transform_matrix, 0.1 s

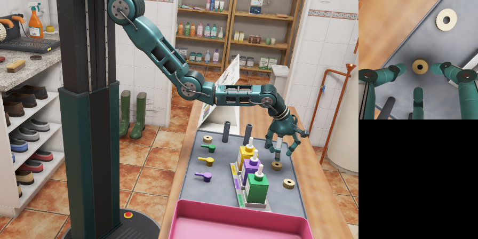R 628 242 72, 8 5 -100, -77 -63 -9, 50, tips 0 -33 152, 29 17 152, -29 17 152. Base. Camera 885 -862 692, -49 76 -44, 82 57 7
matrix: 0.629 -0.773 0.079 0.628 -0.777 -0.628 0.049 0.242 0.012 -0.092 -0.996 0.072; gripper: 0.050; thumb: 0.000 -0.033 0.152; index: 0.029 0.017 0.152; middle: -0.029 0.017 0.152
base: 0.000 0.000 0.000

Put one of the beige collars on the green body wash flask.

matrix: 0.629 -0.773 0.079 0.627 -0.777 -0.628 0.049 0.242 0.012 -0.092 -0.996 0.066; gripper: 0.049; index: 0.028 0.017 0.153; middle: -0.028 0.016 0.152
